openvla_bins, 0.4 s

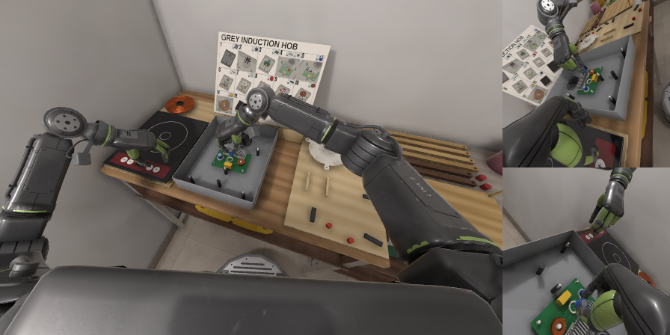R -78 -63 611, 0 58 82, -100 -2 1, 5, tips 15 32 124, 16 58 125, 7 45 62, -10 42 56, -22 42 51. L -317 -22 558, 2 54 84, -90 37 -22, 37, tips 15 -21 124, 23 -73 125, 7 -72 125, -10 -40 66, -22 -39 60. Base. Head 3 55. Camera 555, 0 -57 -82

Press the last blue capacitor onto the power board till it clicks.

121 138 152 129 130 130 0 128 128 128 128 128 128 128 128 128 128 128 128 128 128 128 128 128 128 128 128 128 98 128 128 128 128 128 128 128 128 128 128 128 128 128 128 128 128 128 128 128 128
